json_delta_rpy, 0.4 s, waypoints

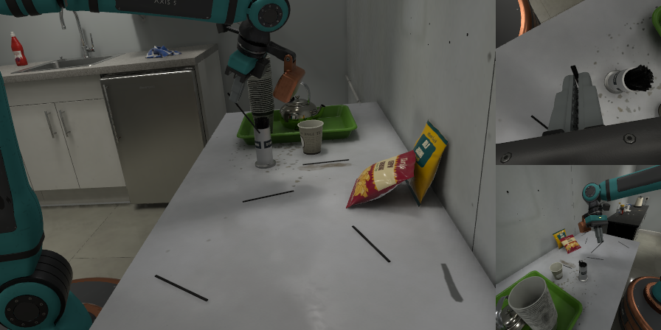R 396 410 220, -50 15 -85, 1 99 17, 3. Camera 857 -414 431, -44 81 -38, 89 44 -11

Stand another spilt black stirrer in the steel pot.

{"arm": {"position": {"x": 4.9, "y": 35.5, "z": 18.6}, "rotation": {"roll": -3.6, "pitch": 16.6, "yaw": -8.0}, "grip": 0.00}}
